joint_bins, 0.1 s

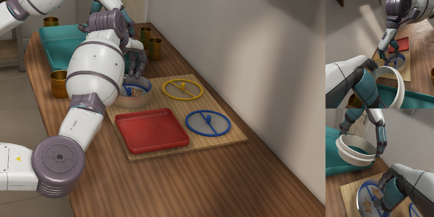R joints 119 17 -59 83 -125 80 -153, 918 87 890, 4 3 -100, 87 48 5, 34, tips 22 31 153, 30 85 155, 6 85 154. L joints 115 35 -34 71 80 -95 -29, 919 271 959, 2 -2 -100, -56 83 -3, 119, tips 21 18 149, 31 -138 149, 6 -136 153. Torso joints 197. Camera 399 -1142 1610, 40 75 -53, 90 -43 7

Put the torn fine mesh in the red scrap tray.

126 129 127 129 127 126 129 52 128 129 128 128 128 128 128 127 128 128 128 128 128 128 128 128 255 128 128 128 128 128 128 128 128 128 128
